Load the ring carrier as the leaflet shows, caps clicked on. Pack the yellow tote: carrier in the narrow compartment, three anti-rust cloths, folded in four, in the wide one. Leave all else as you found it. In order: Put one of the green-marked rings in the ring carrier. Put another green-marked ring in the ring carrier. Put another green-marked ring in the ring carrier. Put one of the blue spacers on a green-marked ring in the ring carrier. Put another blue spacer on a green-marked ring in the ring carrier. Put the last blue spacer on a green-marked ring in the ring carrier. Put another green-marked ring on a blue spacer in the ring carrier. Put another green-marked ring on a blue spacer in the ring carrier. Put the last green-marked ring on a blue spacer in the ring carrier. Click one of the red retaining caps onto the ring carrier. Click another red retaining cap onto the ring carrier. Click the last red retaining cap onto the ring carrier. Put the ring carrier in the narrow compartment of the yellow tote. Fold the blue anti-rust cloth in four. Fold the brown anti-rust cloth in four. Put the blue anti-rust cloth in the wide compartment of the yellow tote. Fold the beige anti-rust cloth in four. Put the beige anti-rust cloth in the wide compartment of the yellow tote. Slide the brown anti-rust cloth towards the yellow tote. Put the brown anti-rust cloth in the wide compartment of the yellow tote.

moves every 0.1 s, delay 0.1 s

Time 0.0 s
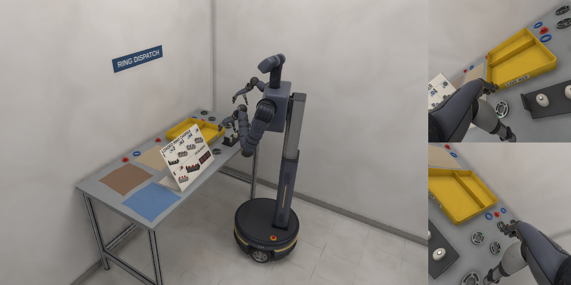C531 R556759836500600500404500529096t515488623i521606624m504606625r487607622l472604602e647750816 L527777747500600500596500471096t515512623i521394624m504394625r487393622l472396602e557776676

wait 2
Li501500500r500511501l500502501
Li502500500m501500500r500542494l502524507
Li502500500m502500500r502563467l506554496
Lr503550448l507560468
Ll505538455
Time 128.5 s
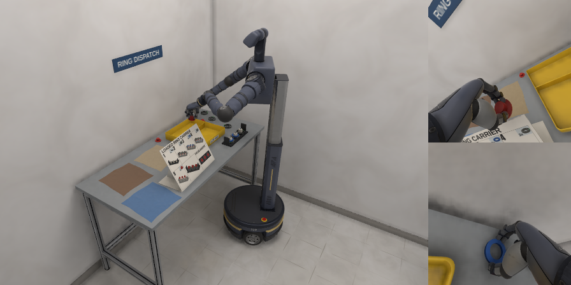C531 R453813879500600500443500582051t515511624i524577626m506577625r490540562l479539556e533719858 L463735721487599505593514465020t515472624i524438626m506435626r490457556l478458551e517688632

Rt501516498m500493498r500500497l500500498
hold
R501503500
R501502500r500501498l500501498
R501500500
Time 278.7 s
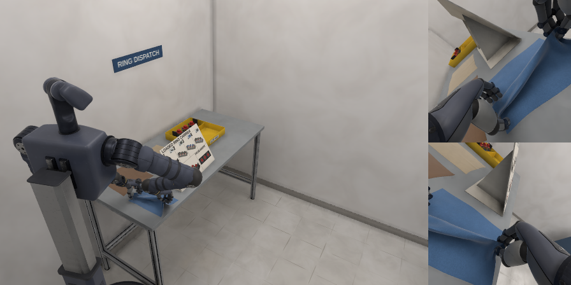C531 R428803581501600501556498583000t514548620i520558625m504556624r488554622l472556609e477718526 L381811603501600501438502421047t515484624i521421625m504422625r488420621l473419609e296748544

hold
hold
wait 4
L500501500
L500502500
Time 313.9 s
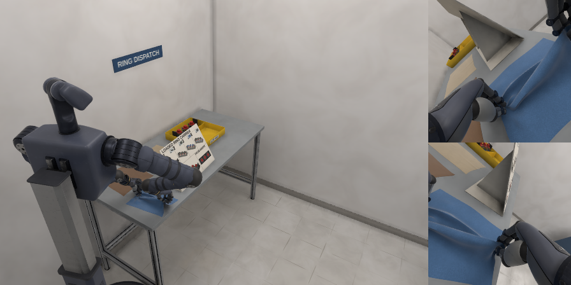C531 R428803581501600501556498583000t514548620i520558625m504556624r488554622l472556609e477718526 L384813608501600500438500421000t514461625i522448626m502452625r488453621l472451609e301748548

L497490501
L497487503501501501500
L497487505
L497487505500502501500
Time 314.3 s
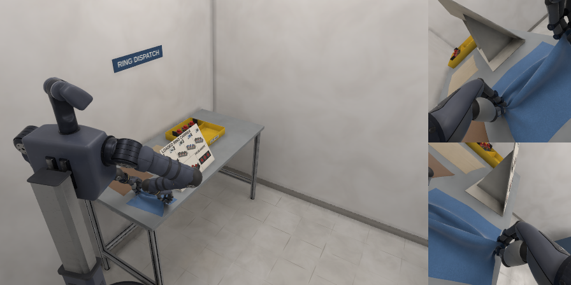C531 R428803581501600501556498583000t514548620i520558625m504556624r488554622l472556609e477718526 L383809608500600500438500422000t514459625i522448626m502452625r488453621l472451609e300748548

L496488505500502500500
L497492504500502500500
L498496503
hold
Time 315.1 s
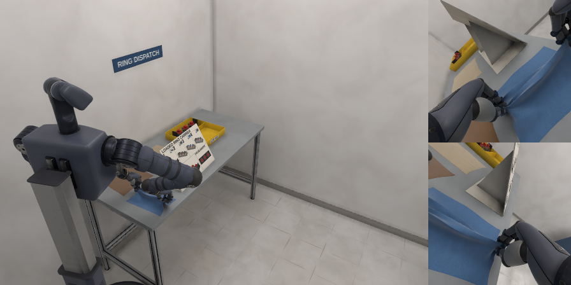C531 R428803581501600501556498583000t514548620i520558625m504556623r488554622l472556609e477718526 L382803610500600500436500423000t514459625i522448626m502453625r488453621l472451609e297747551

R499485496499497500500 L497485496500499500500
R498481495499496500500 L497481495500499500500
R496478493499495500500 L496478493500498500500
R495477491499495501500 L494478491499498501500
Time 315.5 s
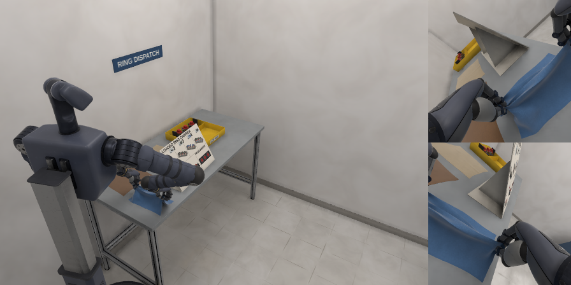C531 R427796579501600501552499586000t514548620i520558625m504556623r488554622l472556609e480715526 L381796608500600500437501422000t514459625i522448626m502453625r488453621l472451609e296747550

R492479488499496501500 L492479487
R490482484498498501500 L491481484498499501500
R487486481497499502500e502497499 L488486481497499502500
R486490479497499502500e500499500 L486490479497500503500
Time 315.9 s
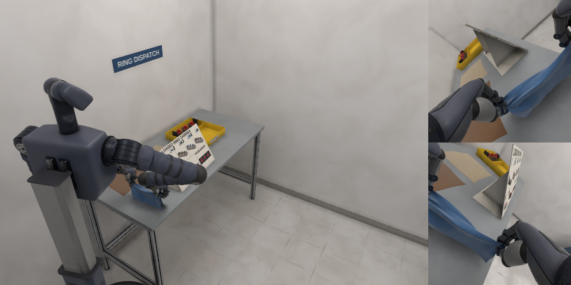C531 R423788573499600498548502588000t514548620i520558625m504556624r488554622l472556609e482712524 L378788602499600498439498421000t514459625i522448626m502453625r488453621l472451609e292747547

R486492478496500501500 L486492478497500503500
R486493478496500502500 L486493478497500503500
R487493480497500502500 L487493480497500502500
R489494483498500501500 L489494482498500502500
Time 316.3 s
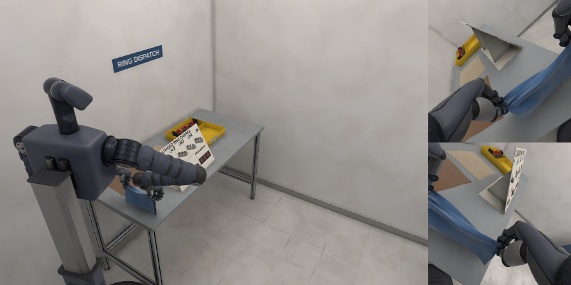C531 R417784564496600493547508588000t514548620i520558625m504556624r488554622l472556609e482713523 L372784593495600494439492421000t514459625i522448626m502453625r488453621l472451609e288747543

R491496487498500501500 L491496487498500502500
R494498491 L494497491
R497499496
R499500499499500500500
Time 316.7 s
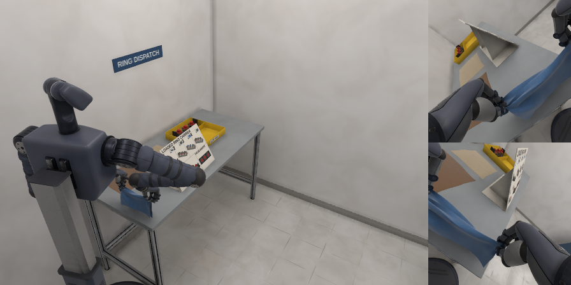C531 R414783558495600491547510588000t514548620i520558625m504556624r488554622l472556609e481715522 L368782587494599492439490421000t514459625i522448626m502453625r488453621l472451609e284747540

R500500500
L500500500
hold
hold
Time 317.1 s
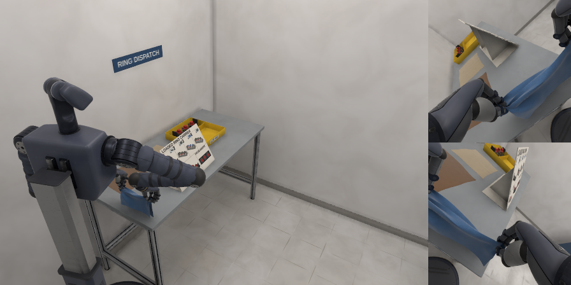C531 R414783559495599491547511588000t514548620i520558625m504556624r488554622l472556609e481715522 L368782588493599492439490421000t514459625i522448626m502453625r488453621l472451609e284747540

hold
hold
hold
hold
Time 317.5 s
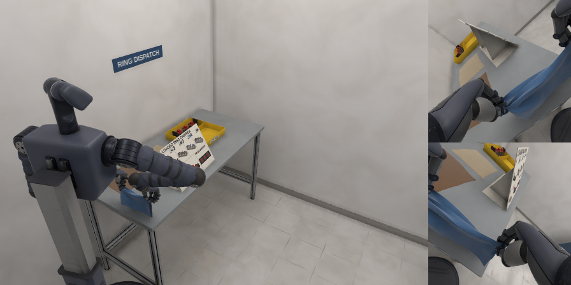C531 R414783558495599490547511588000t514548620i520558625m504556624r488554622l472556609e481715522 L368782587493599492439490421000t514459625i522448626m502453625r488453621l472451609e284747540

hold
hold
hold
hold
R502503503499500501500 L502503503499500501500
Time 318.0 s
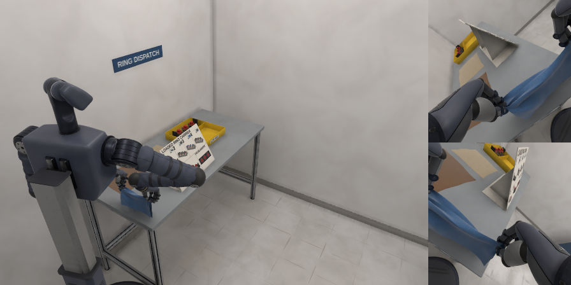C531 R414783558495599491547511588000t514548620i520558625m504556624r488554622l472556609e481715522 L368782587493599492439490421000t514459625i522448626m502453625r488453621l472451609e284747540

R504506506498500501500 L504506507498500501500
R507509510497500502500e503493504 L507509511497500502500
R509512514496500502500 L508512514496500503500
R511514516496500502500 L510514516496500504500
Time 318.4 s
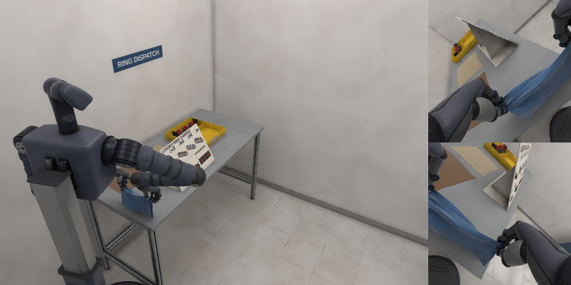C531 R415785561494599488547514587000t514548620i520558625m504556624r488554622l472556609e482714523 L370785590492599489439486422000t514459625i522448626m502453625r488453621l472451609e287747543

R511515517495500503500 L511515516496500504500
R511515517495500503500 L511515516496500503500e518498518
R512515517495500503500 L511516517495500503500t507467482
R512515517495500503500 L511516518495500503500t507468482m502507496
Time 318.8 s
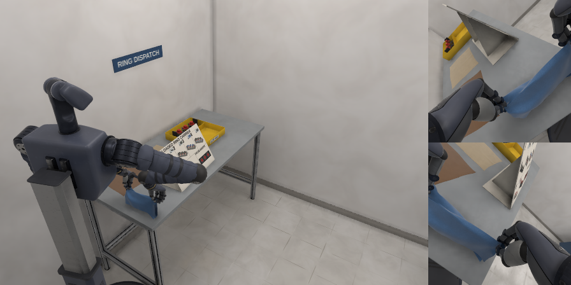C531 R419791568490598481546522586000t514548620i520558625m504556624r488554622l472556609e483711525 L374791596486598483440478423000t512455623i522448626m503454624r488453621l472451609e295747549

R512515518495500503500l500499500 L510516517496500504500
R511516518495500503500 L510516517496500504500
R511516517495500503500 L511515517496500503500
R511515517495500503500e496498512 L511515517496500503500
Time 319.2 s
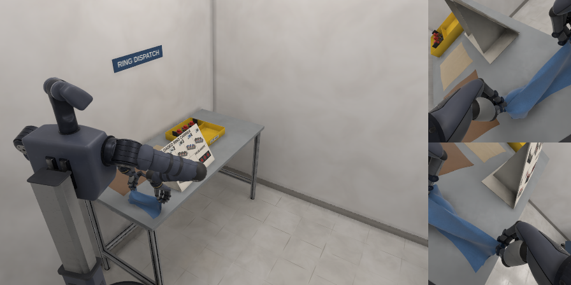C531 R424798575485595473545531584000t514548620i520558625m504556624r488554622l472555609e482711527 L379798604481595476442469425000t512454623i523448626m503454624r487453621l472451609e304745556

R511515517495500502500 L511516517496500504500
R511515517495500502500 L511516517496500504500
R510515516496500503500 L510515517496500503500
R510512514497500502500 L509512514
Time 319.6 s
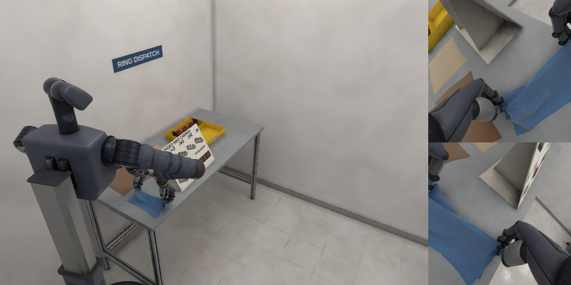C531 R428805582482592465544539581000t514548620i520558625m504556624r488554622l472555609e480711532 L383805611476592469444460427000t512454623i523448626m503454624r488453621l472451609e315742563

R508509512 L507509512499500501500e514490513
R506507509 L505507509e509490513
R504505506500500500500 L504505507e505492510
R503502503 L502502504
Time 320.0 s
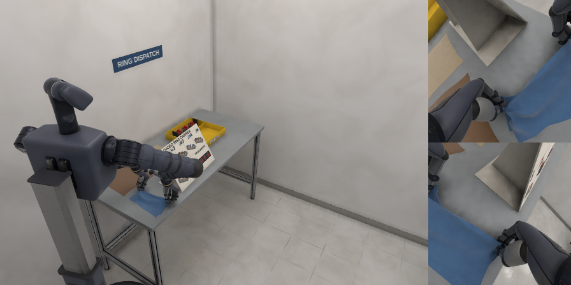C531 R432809587480591463543542580000t514548620i520558625m504556624r488554622l472555609e478712535 L387809616474590466444457429000t512454623i523448626m503454624r488453621l472451609e323737569

hold
hold
hold
R500500500t505521489 Lt507469483i496523489m502507496
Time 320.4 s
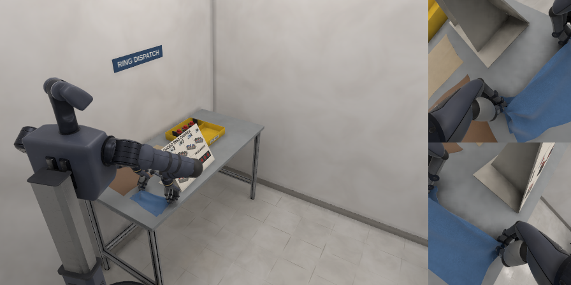C531 R432810588480591463543542580000t514548620i520558625m504556624r488554622l472555609e477712535 L387810617474590466444457429000t512454623i523448626m503454624r488453621l472451609e323736571

Rt503511495i500490496m501499499r500504500l500505501 Lt505481490i497513494m501501498r499494501l499494501
Rt502490502i500504500m500509501r500509500l499511501 Lt503506499i499495499m501486501r498483502l498485502
Rt501475504i500513501m500515502r500513500l500518500 Lt503523501i499482500m500477503r499481501l500479501
Rt501472504i500515500m500515501 Lt503527502i499480500m500481502r501482500
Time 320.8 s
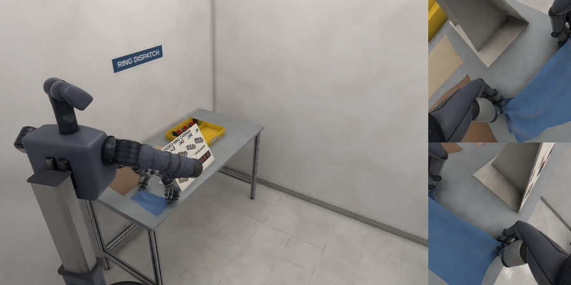C531 R432810588480591463543542580001t515544621i521560625m504561624r488560622l471563610e477712536 L387810617474590467445457429000t513456622i521444626m503446624r486442623l470441610e323736571

Rt500481502i500511500m500508500r500511500l501509499 Li499484499m501486500r502489499
Rt500493501i500504500m500503500 Lt500508500i500494499l501494499
Rt500499500 Lt500501500i500500499
Ri500499500 Lr500499500
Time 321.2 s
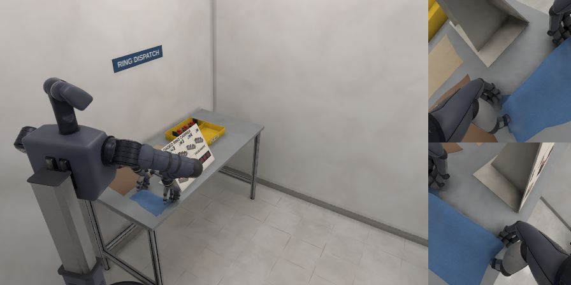C531 R433810588480591463543542580037t515521624i521573625m504573625r488572622l472575609e477712535 L387810617474591467444457429037t515480624i521427625m504428625r488428622l472427610e323736571

Li500501500
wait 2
R502498502t500496500i500504500m500504500r500504500l500504500 L502499503t500504500i500496500m500496500r500496500l500496500
R503497505 L503497506e503494507
R505495507 L504495507t500503500e501492509
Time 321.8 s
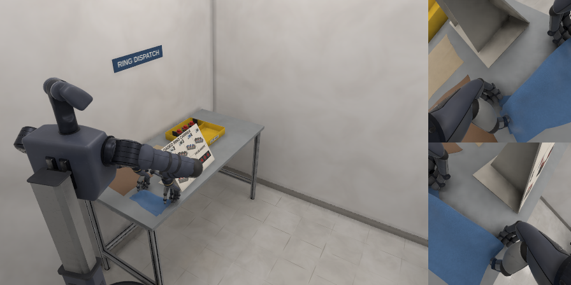C531 R433809589480591463543542580040t515520624i521574625m504575625r488575622l472577609e477712536 L388810618474591467444458429040t515481624i521426625m504425625r488425622l472423609e324736571

R504493506501500499500 L503494507501500499500e498494508
R503491503503500498500 L502491505503501497500
R500489501505500498500 L500488502504500496500
R499487499505500497500 L498488499505500496500
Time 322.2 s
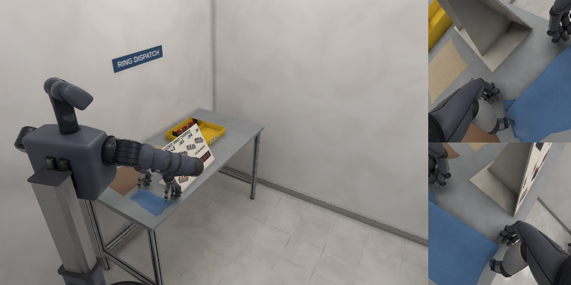C531 R435806591482592465543539581044t515518624i521576625m504577625r488577622l472579609e478710536 L389806620476592469443461428044t515483624i521424625m504423625r488424622l472421609e323734574

R499487498505500497500 L497487499505500496500
R497486499506500497500 L496486499505500496500
R495486498507500496500 L494485499505500496500
R492485498507500496500 L491486498506500495500
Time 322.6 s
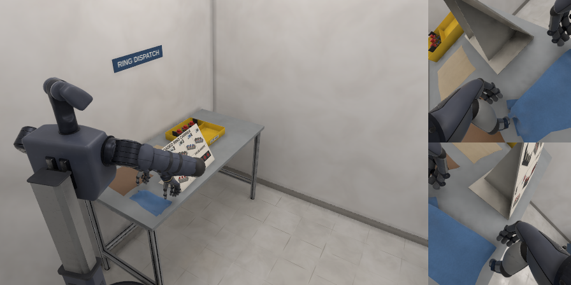C531 R434800591486595474545530584044t515518624i521576625m504577625r488577622l472579609e481709533 L388801620482596477441470425044t515483624i521424625m504423625r488424622l472421609e316736572

R490485498507500496500e502498499 L489485498507500495500
R489486498507500496500 L489486498506500495500
R491489498506500497500 L490488499505500496500
R493492498504500498500 L493492499503500497500
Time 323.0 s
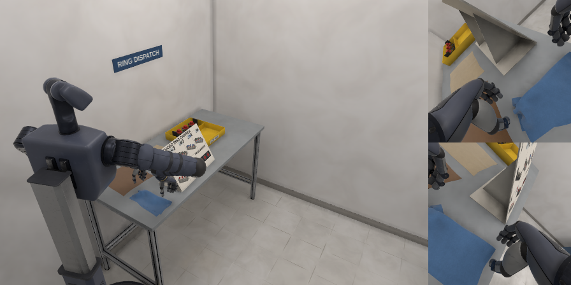C531 R430794591492598484547518587044t515518624i521576625m504577625r488577622l472579609e481708532 L384795620489598486439482423044t515483624i521424625m504423625r488424622l472421609e305739569

R496494499503500499500 L496494500502500498500
R498497500 L498497500501500499500
hold
hold
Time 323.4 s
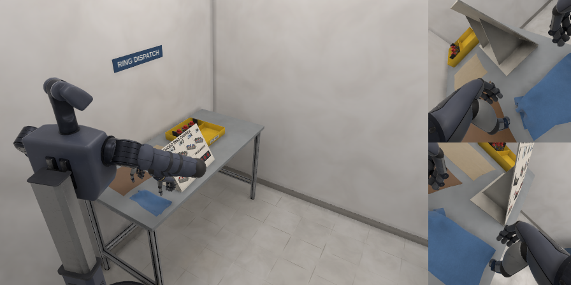C531 R429792590493599488547514587044t515518624i521576625m504577625r488577622l472579609e481709531 L382792620491599489439486422044t515483624i521424625m504423625r488424622l472421609e301740567

R494501503500500499500t500505500i500496500m500496500r500495500l500495500 L494501504t500495500i500504500m500504500r500504500l500504500
R487501507501500499500m500495500l500494500 L488501508501501499500t500494500m500505500r500505500
R478502513502501499500i500496500m500495500r500495500 L479502515502501498500i500504500m500505500r500505500l500505500
R470503519502502499500t500504500m500499500e477513523 L472504520502501498500t500497500i500501500m500501500
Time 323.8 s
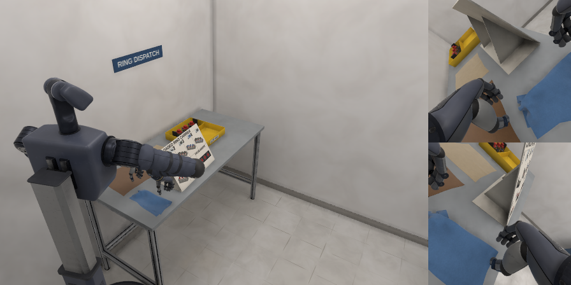C531 R425793592494599489547513587036t515522624i521573625m504573625r488573622l472574609e479710533 L379793622492599490438487423036t515478624i521427625m504427625r488428622l472425609e299739568

R462504523502502498500t501514497i500493499m500497499e469515529 L465505525502502498500t501487497i500506499m500503499
R458504526503501498500t500504500i500498500m500498500e464517529 L461504528503502498500t500498500i500501500m500501500
R457505526504501498500t500511497i500493499m500495499e460517527 L459504530503502497500t501491498i500505499m500504499
R457505525504502498500t499492502i500502501m500500501e458515526 L460504529503502497500t499507502i500498501m500500501
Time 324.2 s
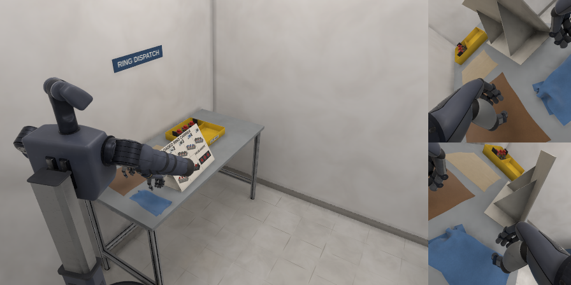C531 R409795603496600493549509587024t516530623i521568625m504570625r488571622l472573609e467717544 L364795633495600494436492424026t515471623i521431625m504430625r488429622l472427609e289737569

R457504525503502498500e455513524 L459504529503501498500t500506501m500499500
R458504526503502498500e454510522 L460505528503501498500
R459505528504502498500t500497500m500501500e452507520 L461506530503502497500t500503500
R461507530504502498500i500501500e450505518 L464508533503502497500
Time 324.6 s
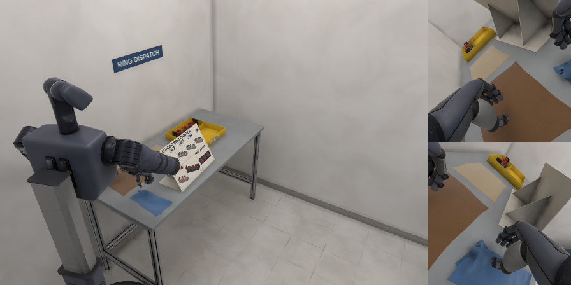C531 R391797614499600497552503585031t515524625i521570626m504570626r488571622l472573609e448722555 L347797646498600498434498425032t515476624i521430626m504430625r488429622l472427609e279732571

R467511534e450502516 L469511536
R474514538501500499500e451499514 L476514538
R481513536e454497511 L482514535501500500500
R486513530501500500500e458496507 L486513529
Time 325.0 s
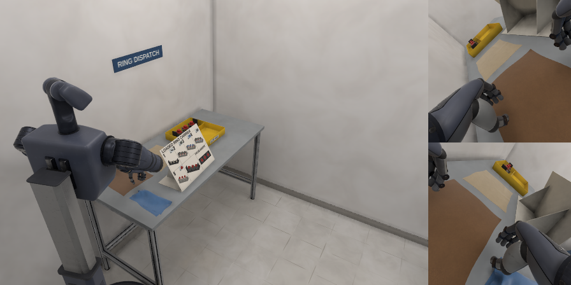C531 R377802629501600499553500585032t515523624i521570626m504570625r488571622l472573609e426723562 L334802662501600500433501426033t515477624i521429626m504429625r488429622l472427609e281727578

R491512520 L491512519
R495512510 L495512510
R498512504 L497512504
R500513502 L499512502
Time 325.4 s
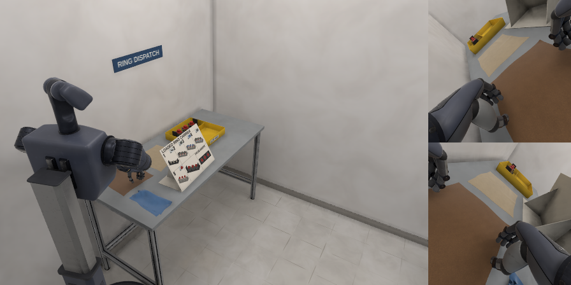C531 R373807637501600500553500585032t515523624i521570626m504570625r488571622l472573609e411722563 L330807669501600500433501426033t515477624i521429626m504429625r488429622l472427609e291725584

R500512501 L501511501
R501510500 L501511500
R500506499 L500507500
hold
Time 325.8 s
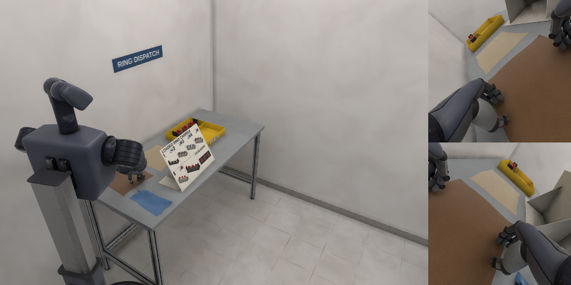C531 R373812637501600500553500585032t515523624i521570626m504570625r488571622l472573609e405723562 L331812669501600501433501426033t515477624i521429626m504429625r488429622l472427609e297725586

hold
hold
hold
R501501500 L500501500
R501502500 L500502499
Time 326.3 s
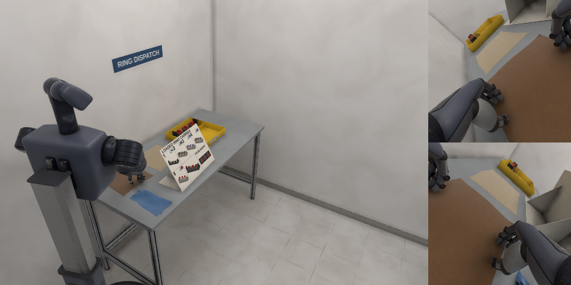C531 R373812637501600500553499585032t515523624i521570626m504570625r488571622l472573609e404723562 L331812669501600501433501426033t515477624i521429626m504429625r488429622l472427609e298724586

L500502500
R499501500
R499501500 L501501500
R500501500 L500502499
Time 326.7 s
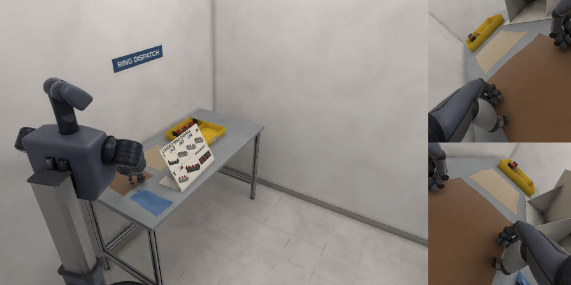C531 R373813637501600500553499585032t515523624i521570626m504570625r488571622l472573609e404723561 L330813669501600501433501426033t515477624i521429626m504429625r488429622l472427609e300724587

R500502500 L500502499
L500503500
L500503500
R501503500
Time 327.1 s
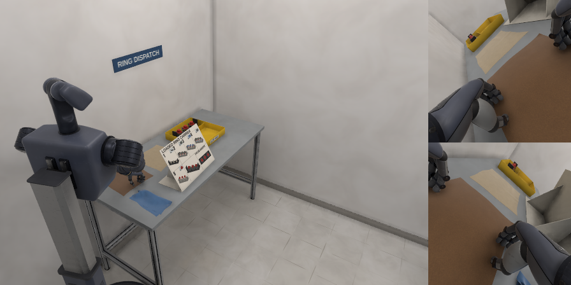C531 R373813637501600500553499585031t515524624i521570626m504570625r488571622l472573609e403723561 L331813669501600501433501426033t515477624i521429626m504429625r488429622l472427609e301723587

Rt501499501
hold
Lt500499500
hold
Rt501498500 Lt501499500
Li501500499
Rt501497500
R501503500499500500500 L500503500499500501500i501500500
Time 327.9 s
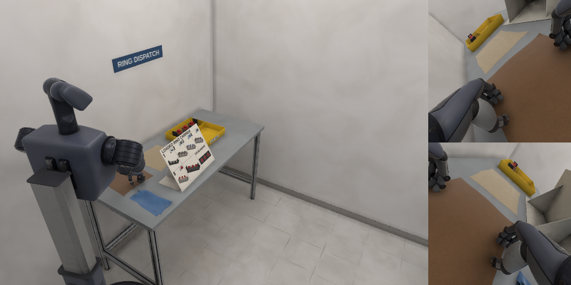C531 R373813637500600500553500585031t515524624i521570626m504570625r488571622l472573609e403723561 L331813669500600501433501426033t515477624i521430625m504429625r488429622l472427609e301723587

R501503501498500501500 L500503500498500502500i500499500r500502500l500503500
R501503501498500501500 L501503500498500501500t500494499i499501500m500501500r500504500l500505500
L500503499t501489498i499504500m500502500r500504500
Rt500501500 Lt501489498i499505500m500503500
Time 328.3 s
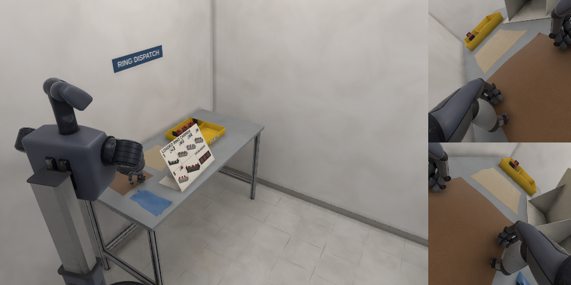C531 R373813637499600499553501585032t515522624i521569625m504570625r488571622l472573609e403723562 L331813669499600499433499426028t515474624i521431625m504431625r488432622l472431609e303722589

Lt500494499i500503500r500502500l501502500
Rm500502500 L499504499t499509502i500496501m500498501r500496500l500495500
Ri501502500 Lt499511502i501494501m500496501l500495500
L499504499i501493501m500495501
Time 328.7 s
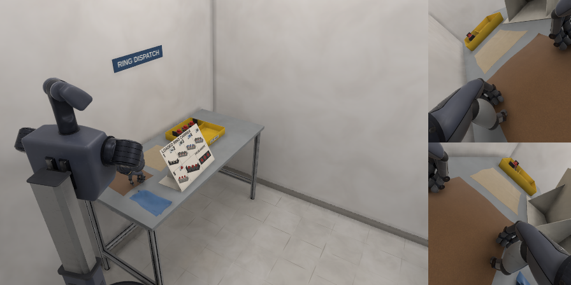C531 R373813637500600499553501585032t515523624i521570625m504570625r488571622l472573609e403723562 L331813669499600499433499426023t515471624i521434625m504433624r488432622l472430609e304722589

Rm500501501
Lt500503500i500494501m500496501
Rt499500500
Rt499504500i500497500m500497500r500495500l500495500 Lt500497500i500500501m500501501r500505500l500504500
Rt500505500i500496500m500496500 Li500503501m500503501l500505500
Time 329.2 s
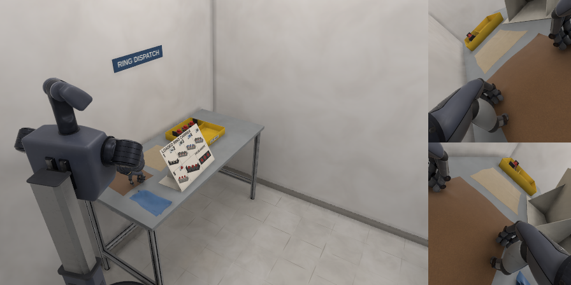C531 R373813637500600499553501585032t515523624i521571625m504571625r488571622l472573609e402723562 L331813669500600499433499426031t515476624i521431625m504430625r488430622l472427609e304722589

Rt500505500i500496500m500495500r500494500l501494500 L499504499m500504500r500505500l500505500
Rt500505500i500496500m500496500r500494500l501495500 Lt500497500i500505500m500505500r500505500l500505500
R501504499t500504500i500496500m500496500r500495500l500495500 Lt500497500i500506500m500505500r500505500l500506500
Rt500504500i500496500m500496500r500494500l500496500 Li500506500m500505500r500505500l501506500
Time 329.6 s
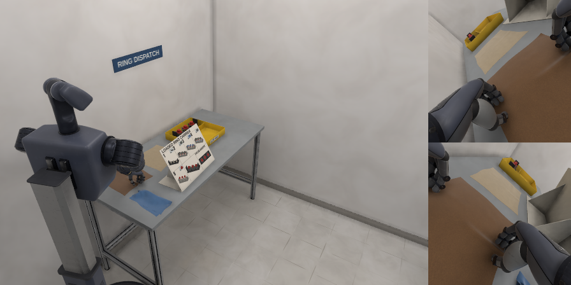C531 R373813637499600499553502585021t515529624i521566625m504565625r488563622l473565609e402723562 L331813670500600500433499426021t515471624i521435625m504435625r488437622l472434609e304722589

R501503499t500504500i500496500m500496500r500494500l500496500 Lt500497500i500505500m500505500r500506500l501506500
Rt500505500i500496500m500496500r500494500l500495500 Lt500497500i500505500m500505500r500505500l500506500
Rt500505500i500496500m500496500r500494500 Lt500497500i500505500m500505500r500506500l500506500
Rt500505500i500496500m500496500r500494500l500495500 Lt500497500i500505500m500505500r500506500l500506500
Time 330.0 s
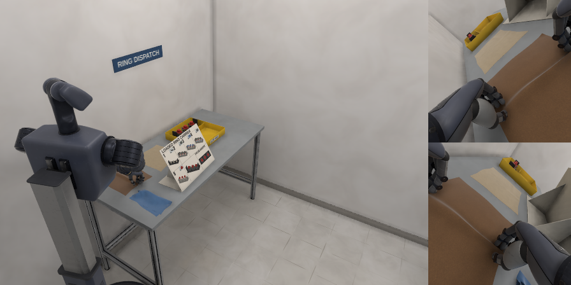C531 R373813637499600498553502585012t515533625i521561625m504560625r488556622l472559609e403723562 L331813670500600499433499426011t515468624i521442625m504442625r488443622l472442609e304722589

Rt500505500i500496500m500496500r500494500l500495500 Lt499496500i500505500m500505500r500506500l500506500
Rt500506500i500496500m500496500r500494499l500495500 Lt499496500i500505500m500505500r500506500l500506500
R502504501t500506500i500496500m500496500l500495500 Lt500495500i500505500m500505500r500505499
Rt500506500i500495500m500496500l500495500 Lt500494500i500506499m500505500
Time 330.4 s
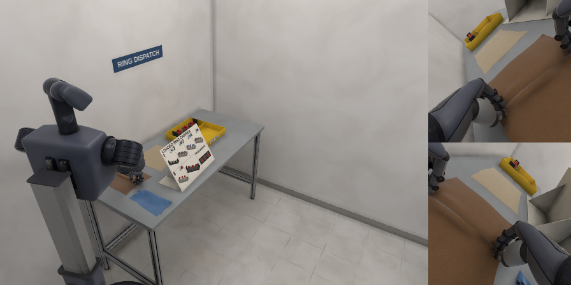C531 R373813637499600498553502585002t514538625i521556625m504555625r487548622l472553609e403723562 L331813669499600499433499426004t515466625i521448626m504447626r488451622l472450610e304722589

Rt501507499i500495500m500495500 Lt500493500m500506500
R502504500t501502499i500494499m500495500l501498500 Lt500493500m500499500
Ri500493499m500494500 Lt500492499
R501504500t501510497i499495498m500498499 Lt500490497i499504499m500503499
